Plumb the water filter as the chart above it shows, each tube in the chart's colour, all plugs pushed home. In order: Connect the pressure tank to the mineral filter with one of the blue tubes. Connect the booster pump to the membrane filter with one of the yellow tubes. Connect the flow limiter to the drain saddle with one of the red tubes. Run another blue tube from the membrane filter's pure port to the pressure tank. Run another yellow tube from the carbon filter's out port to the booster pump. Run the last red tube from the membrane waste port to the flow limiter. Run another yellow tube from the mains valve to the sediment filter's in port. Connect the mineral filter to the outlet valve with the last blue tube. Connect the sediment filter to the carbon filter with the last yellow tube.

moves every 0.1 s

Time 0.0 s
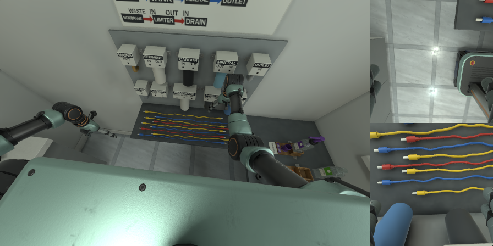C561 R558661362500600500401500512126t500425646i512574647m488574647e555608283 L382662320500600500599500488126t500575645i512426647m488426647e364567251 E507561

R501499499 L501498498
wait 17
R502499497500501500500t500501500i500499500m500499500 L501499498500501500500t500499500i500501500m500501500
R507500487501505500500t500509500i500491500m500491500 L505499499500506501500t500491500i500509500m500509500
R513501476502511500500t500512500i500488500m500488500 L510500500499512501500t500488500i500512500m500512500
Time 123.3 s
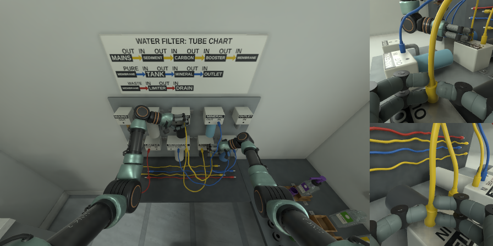C541 R540667371427566517432428487006t500487630i512510630m488510632e573617286 L503609372589543518455589510006t500513630i512490630m488490631e448614290 E500541

R499498511 L499499510
R499498505 L500499504
R499498502 L500498501
R499498500i500482489 L500498499i500517489
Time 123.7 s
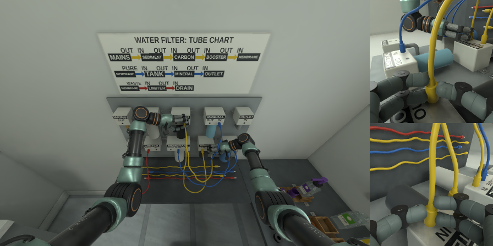C541 R540666368427566518432428487006t500487630i512510630m488510632e574619279 L503608368588543519455589510006t500513630i512490630m488490631e449616285 E500541

R499498500t500517487i500488492m500485490 L500498499t500483488i500512493m500514491
Rt500504495i500500498m500498496 Lt500496496i500500498m500502496
Rt500494499i500508500m500507499 Lt500506499i500492500m500493499
Rt500493500i500509501m500509500 Lt500507500i500491501m500491500
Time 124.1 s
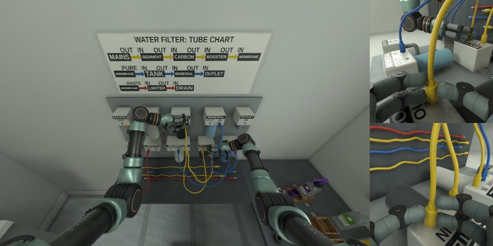C541 R540666367427566518432428487012t500484629i512514630m488514630e574620278 L503608368588543519455589510013t500516629i512486629m488486630e449616284 E500541

Rt500492501i500509501m500509500 Lt500507501i500491501m500491500
Rt500496501i500504501m500504500 Li500496501m500496500
Rt500499500 Lt500501500i500499500
R501498496 L498498496m500501500
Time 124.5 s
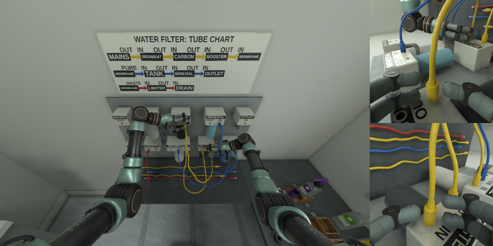C542 R540666367427566518432428486023t500479630i512520631m488520630e574620277 L503608367589543519455589511024t500521630i512480631m488480630e449616283 E500541

R507495491500500498500t500501500i500499500 L495497490
R513492485500500495500 L491496483
R521490482500500489500 L490494479
R528488483500501484500 L491492479
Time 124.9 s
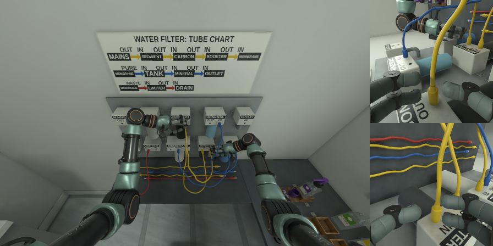C542 R548663361435574518424436487022t500480630i512519631m488520630e577622272 L499606361588543519455589511023t500520629i512481631m488481630e447619280 E500541

R532488486500501480500 L492493481
R534491489499500478500 L493494484
R534492491499500478500 L494495486
R532492491499500478500 L494497486
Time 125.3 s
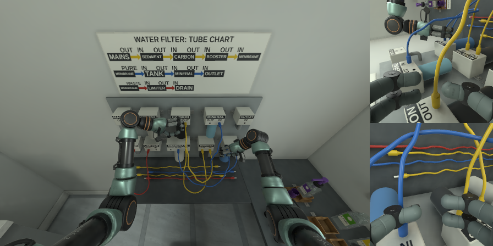C541 R563660357461590518408463488022t500480630i512519631m488520630e581623269 L497604354588543519455589510023t500520629i512481631m488481630e445622276 E500541

R532492488499500477500 L491499484500498501500
R530493483499501478500 L486503482500495503500
R523495473500501482500 L476515478500491506500
R517498465500501487500 L467525475499487509500
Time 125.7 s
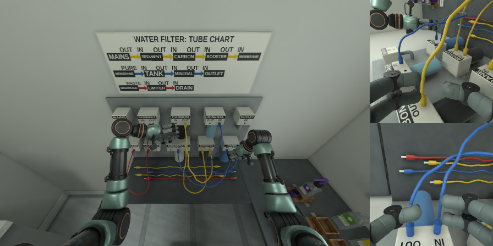C542 R575658348488598517401490489022t500480630i512519631m488520630e581625263 L489609347583548527448586505023t500520629i512481631m488481630e441627268 E500541

R519500462500505493500 L461532475499483512500
R524501465500510498500 L459534477498481513500
R535502469500515501500 L460534478497481512500
R544502473500519502500 L461534479497481512500
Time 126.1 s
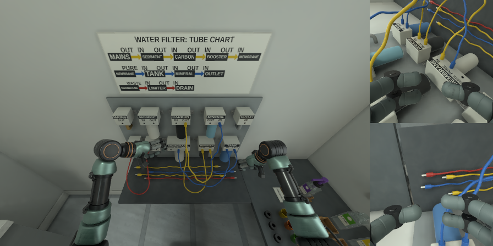C541 R588659335495598519400494506022t500480630i512519631m488520630e595626249 L471624338563563546435575487023t500520629i512481630m488481630e429633249 E500541

R546502478501521502500 L463533481496482512500
R546504480501522501500 L461534482495482511500
R538508483501522501500 L459535484494482511500
R527513487501522500500 L459536486493482510500
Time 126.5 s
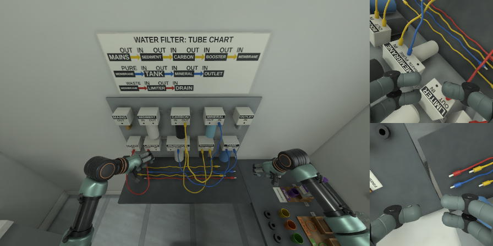C541 R605662327500598521408492537022t500480630i512519631m488520630e615613237 L453639332538575554430561463023t500520629i512481630m488481630e418633233 E500541

R517520492501522500500 L458538488492482510500
R508525496500522499500 L457540490491481509500
R499529498500521499500 L458542492491481508500
R494533498500521498500 L457544492490481508500
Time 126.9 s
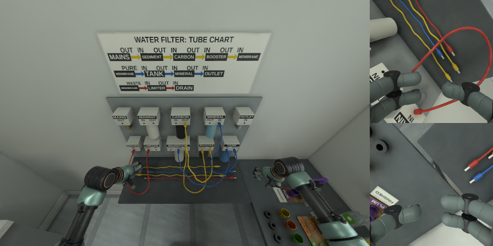C541 R608674326507598520424492565022t500480630i512519631m488520630e611617234 L435657328513586550438546437023t500520629i512481630m488481630e413631224 E500541

R494532496499521498500 L458543490490481507500
R496531493499522499500 L458543488489481507500
R498529489500522499500 L459544486489481506500
R499529486500521499500 L460544485489482505500
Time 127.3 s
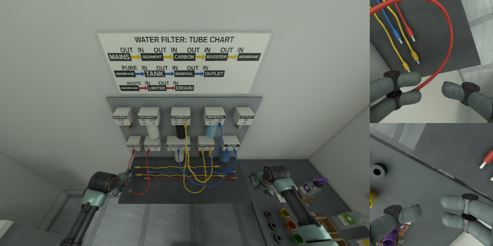C541 R607688322515598516449494586022t500480630i512519631m488520630e600625234 L417677323493593536455529416023t500520629i512481630m488481630e411630222 E500541

R501528485500522499500 L460546484488481504500
R502527486500522499500 L460545487488481504500
R502527496500521499500 L461546497488482503500
R501527510499520499500 L465545511489483502500
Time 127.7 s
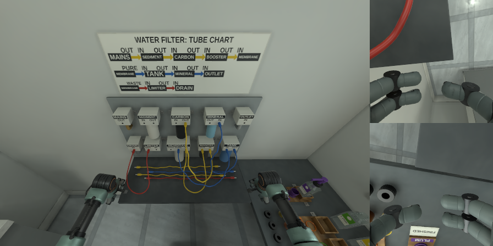C541 R608700320520598510479495598022t500480630i512519631m488520630e593628235 L400697320481597515479511403023t500520629i512481630m488481630e410630230 E500541

R498522531500515500500 L478535531492488501500
R495515547500508500500 L493521547495494500500
R489509550 L513512551498497500500
R481506547 L533508547
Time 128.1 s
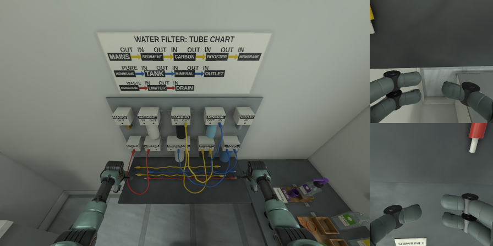C542 R605706338521598506490496599022t500480630i512519631m488520630e583629254 L400707338480598507488505401023t500520629i512481630m488481630e419629254 E500541

R475504533 L549505533
R472502520 L556502521
R472502510 L555501511
R475501504 L548501505
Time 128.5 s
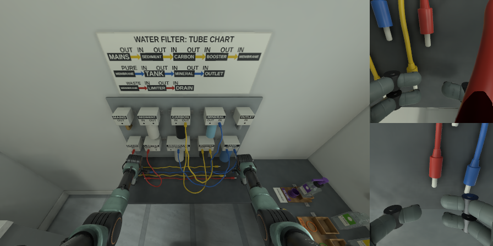C541 R593708347521598507489495599022t500480630i512519631m488520630e573626267 L422708347480598507488505401023t500520629i512481630m488481630e435628266 E500541

R479501502 L541501502
R485500501 L531501500
R492500500 L518500499
R496499499 L508499499
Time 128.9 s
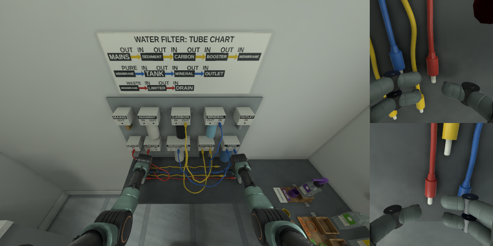C541 R588709347521598507489495599022t500480630i512519631m488519630e569626267 L433709348480598507488505401023t500520629i512481630m488481630e443628267 E500541

R499499498
hold
hold
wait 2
R502499499
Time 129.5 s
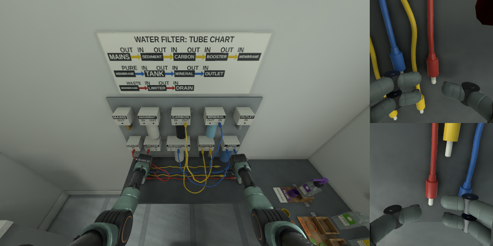C541 R588709347521598507489495599022t500480630i512519631m488519630e569627267 L434709348481598507488505401023t500520629i512481630m488481630e443628267 E500541

hold
hold
hold
R495502500 L504505498500500502500
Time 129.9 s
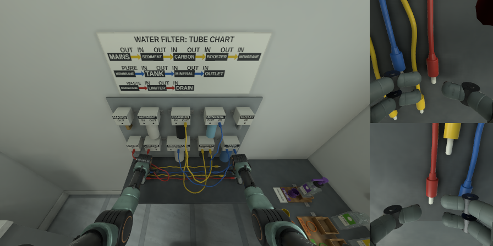C541 R588709347521598507489495599022t500480630i512519631m488519630e569627267 L434709348480598508488505401023t500520629i512481630m488481630e443628267 E500541

R491505500 L509510498499500503500
R489506500 L512511498
R491506500 L510508498
R491505499 L507507494
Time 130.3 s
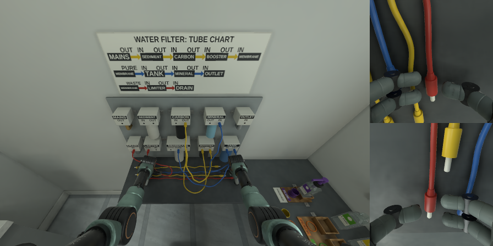C541 R584712347521598507489495599022t500480630i512519631m488519630e567626269 L438713347479597507488504401023t500520629i512481630m488481630e446626269 E500541

R492504499 L503504491
R495504497 L501503490
R498504495 L501502489
R499504495 L501501490
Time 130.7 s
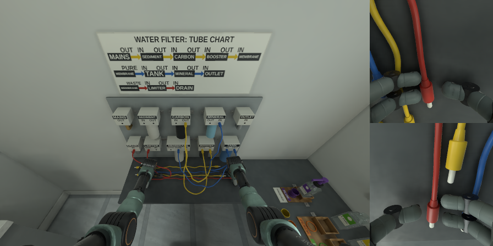C541 R582714347521598507489495599022t500480630i512519631m488519630e566626269 L439715343479597507488504401023t500520629i512481630m488481630e447628266 E500541

R499503496 L501500490
R499502498 L500501493
R500502499 L500502496
R500501499 Li500500501
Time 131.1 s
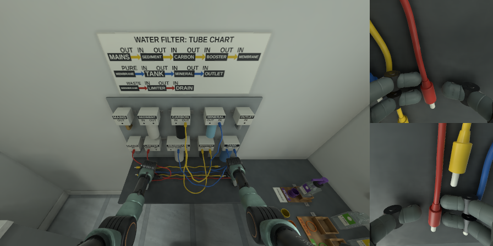C541 R582715347521598507489495599021t500480630i512518630m488520630e565626269 L439715342479597507488505401023t500520629i512481629m488481630e447629263 E500541

L500502499
Rt500504500i500497501m500496500 Lt500496500i500503501m500504500
Ri500496501m500495500 Lt500495500i500504501m500505500
Rt500504500i500496501m500495500
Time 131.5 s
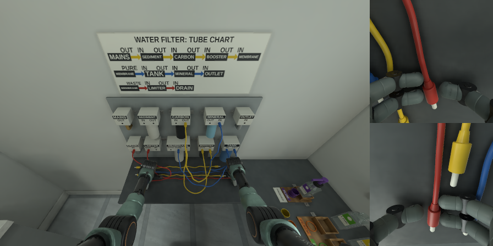C541 R582715347521598507489495599015t500483630i512515630m488516630e565626269 L439715342479597507488505401016t500517629i512484629m488485630e447629264 E500541

Rt500503500i500496501m500495500 Lt500497500i500503501m500505500
Rt500503500i500496501m500495500 Lt500497500i500503501m500505500
Rt500503500i500496501m500495500 Li500503501m500505500
Rt500499500i500498501m500501500 Lt500502500i500503501m500499500
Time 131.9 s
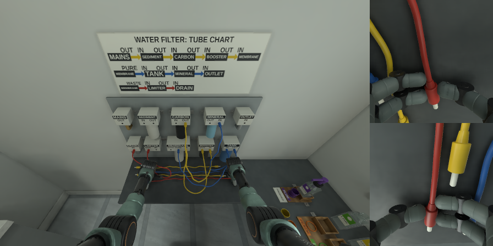C541 R582715347521598508489495599009t500485630i512512630m488512631e565626269 L439715342479597507488505401010t500515629i512486629m488488631e447629264 E500541

Rt500508495i500494497m500493496 Li500503502m500499500
Rt500517488i500487492m500486491 Li500504501
Rt500522483i500482489m500481488
Lt500495498i500501500m500504498
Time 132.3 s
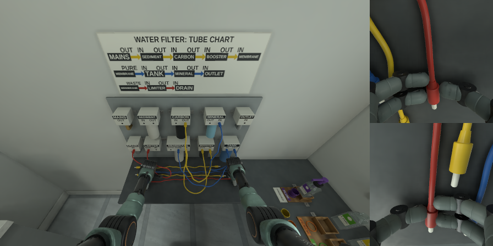C541 R582715346521598507489495599006t500487629i512510629m488512630e565626269 L439715342479597507488505401011t500517629i512490629m488488631e447629264 E500541

Rt500518487i500486492m500483491 Lt500486493i500507496m500511494
Rt500515490i500488494m500486493 Lt500479487i500514492m500517490
Rt500516489m500485492 Lt500479485i500516491m500518489
Rt500519487i500485492m500483490 Lt500479485
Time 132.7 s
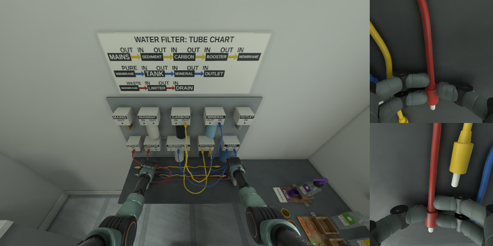C541 R582715346521598507489495599006t500487629i512510629m488511630e565626269 L439715342479597507488504401007t500513628i512490628m488489630e447629264 E500541

Rt500521485i500483491m500481489 Li500516491m500519489
Rt500521484i500483490m500480488
hold
Rt500522483i500482489
hold
L499501498
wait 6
R496494497 L495495496500500500500
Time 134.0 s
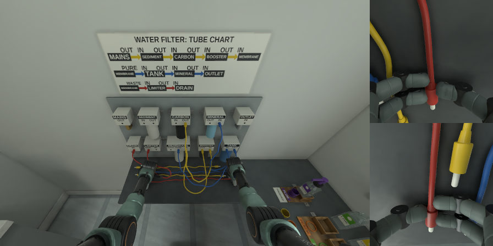C541 R582715346521598507489495599006t500488629i512510629m488512631e565626269 L439715342479597507488504401006t500513629i512490628m488489630e447629264 E500541

R490489495 L489490494500500498500
R478488494t500519486i500484491m500482489 L477488495500500496500t500480485i500516491
R466489493t500516489i500487493m500484491 L465490494500500493500t500483488i500513493m500516491
R459493487500500500500 L457494489500500491500t500482488i500514493
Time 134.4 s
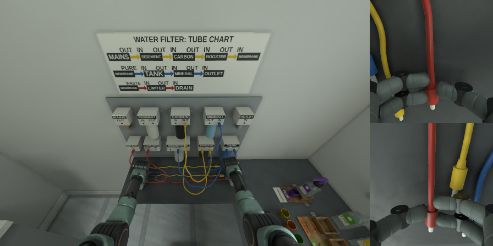C541 R573711344520598507489495599006t500487629i512510630m488511631e560629264 L430712339484599507489505401006t500513629i512490629m488489631e439631259 E500541

R458496478500500502500 L455497481500500490500t500483489i500513493
R469498464500500504500 L467498469500500493500t500481487i500515492m500518490
R483499452500501506500 L481498459500500496500t500479484i500517490m500519488
R496499446500501508500t500518488i500486492 L494498453500500498500
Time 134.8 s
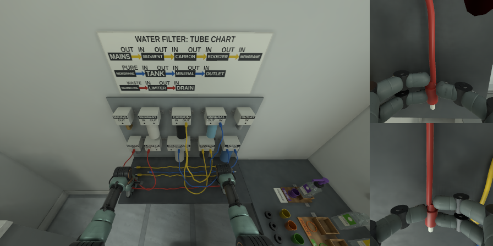C542 R560710330515599507490494599006t500487629i512510630m488511631e554634248 L418711327495600507489507401006t500513629i512490630m488489631e426633245 E500541

R502500444500500508500t500520486i500484491m500482489 L499498452m500520488
R503500445500499506500t500521484i500483489m500480488 L501498451t500481487i500514492m500517490
R501497448500499505500t500522483i500482489m500479487 L500496453
R500485454501497503500 L499485456501503500500t500479485i500516490m500519488
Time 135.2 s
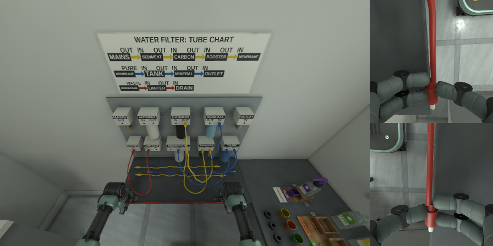C541 R559710307505600508490493599006t500488629i512510630m488511631e556635225 L416710307495600507489507401006t500513629i512490630m488489631e420633226 E500541

R500471464503494501500 L499472465503507500500t500478483i500518489m500521487
R501461477504491501500 L500460479504511500500
R501458490504489501500 L502453493504514500500
R500464499502488500500 L505456506502516500500
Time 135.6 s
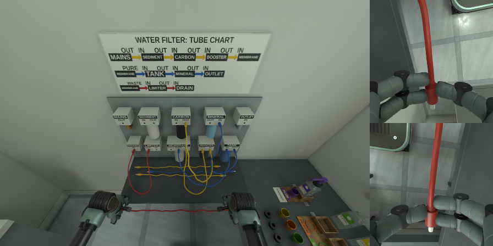C541 R559695297502599514478487597006t500488630i512510630m488511631e557633210 L417695298497599514475512404006t500513630i512490630m488489631e411627212 E500541

R499476503501489500500 L508465514500518501500
R498485506500490501500m500480487 L510472519499518502500
R499491506500491501500t500518487i500485492m500483490 L511476520498518503500t500480485i500516490m500519488
R499495505499492501500t500517489i500487493m500484491 L512479521498518503500t500483489i500513493m500516491
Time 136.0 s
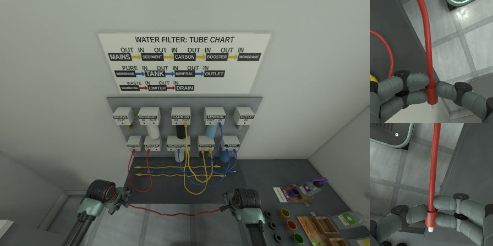C541 R558687298499599515464486592006t500487630i512510630m488511631e558633210 L421682304497599513450510414006t500513630i512491630m488489631e411629218 E500541

R498497505499492500500 L512481521498518503500
R497498506499492500500t500517488i500486492 L512482521498518504500t500483488
R497498506499492500500 L512482522498518504500
R497498505499492501500 L512483522498518504500
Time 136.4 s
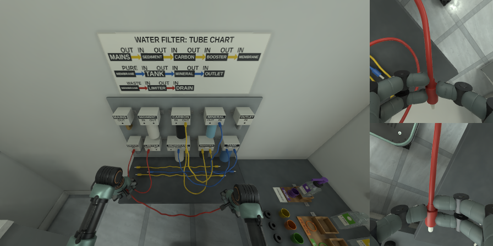C541 R557686301498599513453488587006t500487630i512510630m488511631e558634214 L426674314496599511429505430006t500513630i512490630m488489632e421633230 E500541

R497498505500492501500 L512483522499518505500
R498498505500492501500 L512483522499518505500
R497497505501491501500 L512484522499518504500
R497496505501492501500 L510485520500517504500
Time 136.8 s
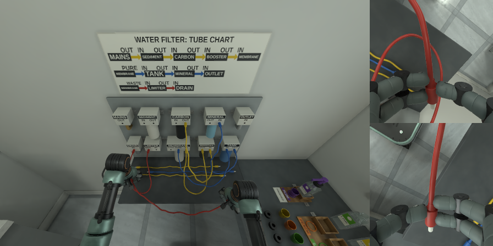C541 R556686304495599513443487581006t500487630i512510630m488511631e558634217 L431668324492599511413498452006t500513630i512490630m488489632e432635242 E500541

R497497504500493501500 L509487518500515504500
R498497503500494500500 L507489515500512503500
R499497502501495500500 L505492511500509502500
L503495506500505501500
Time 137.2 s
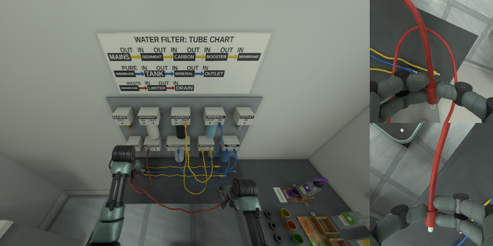C541 R555685305493599512436486575006t500487630i512510630m488511631e558635218 L434663330490599512405494469006t500513630i512490630m488489632e439634249 E500541

hold
hold
hold
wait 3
L501500499
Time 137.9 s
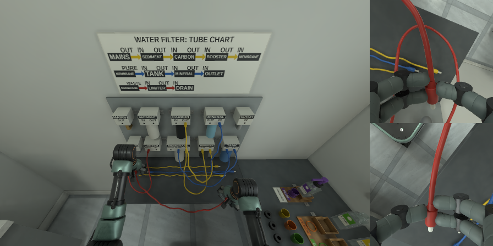C541 R555685305493599513435486575006t500487630i512510630m488511631e558635219 L434663331490599512405494470006t500513630i512490630m488489632e439634249 E500541

hold
hold
hold
B498496500
B495484500
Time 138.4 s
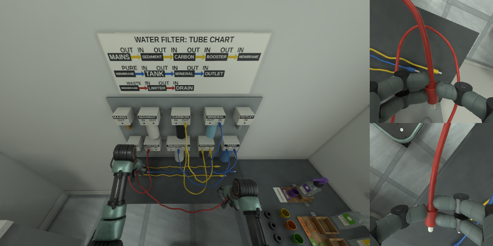C541 R555685305493599513435486575006t500487630i512510630m488511631e559635218 L434663331490599512405494470006t500513630i512490630m488489632e440634249 E500541

L501498498 B490470500
B488464500
B489469500
R503500498 B495483500
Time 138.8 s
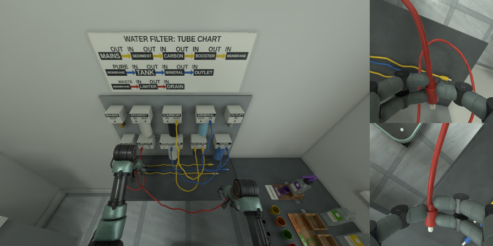C541 R554685305493599513435485575006t500487630i512510630m488511631e557635219 L434662331489599513405494470006t500513630i512490630m488489632e438634250 E500541

hold
hold
hold
hold
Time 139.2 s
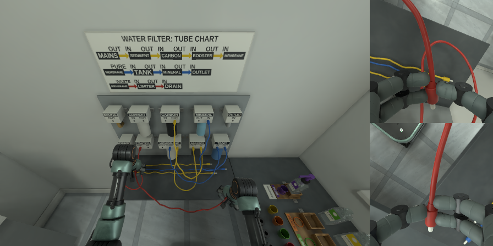C542 R555684305493599513435486575006t500487630i512510630m488511631e559635218 L434664331490599512405494470006t500513630i512490630m488489632e441634249 E500541

hold
hold
hold
hold
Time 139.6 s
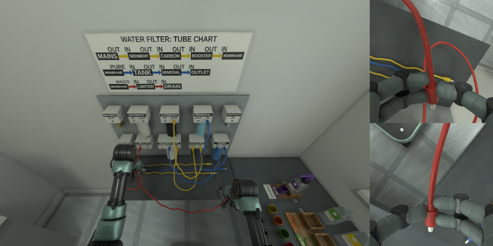C541 R554685305493599513435485575006t500487630i512510630m488511631e557635219 L434663331489599512405494470006t500513630i512490630m488489632e438634250 E500541

hold
hold
hold
hold
